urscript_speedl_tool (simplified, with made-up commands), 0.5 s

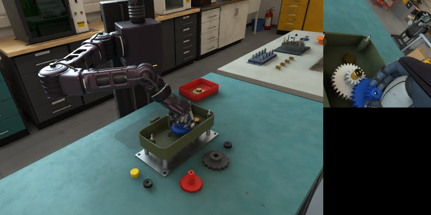R 36 430 619, 1 100 2, 96 0 -26, 21, tips 12 22 104, 20 55 105, 5 56 105, -8 36 47, -18 35 42. Camera 518, -3 51 86, 100 6 0

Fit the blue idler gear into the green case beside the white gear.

speedl(in_tool([-0.007, 0.002, -0.072, 0.00, 0.00, 0.00]), a=5)
rq_move(162)
set_thumb([0.001, -0.011, 0.001])
set_index([0.000, 0.013, 0.000])
set_middle([0.000, 0.011, -0.001])
set_ring([0.001, 0.001, 0.006])
set_little([0.001, -0.004, 0.008])
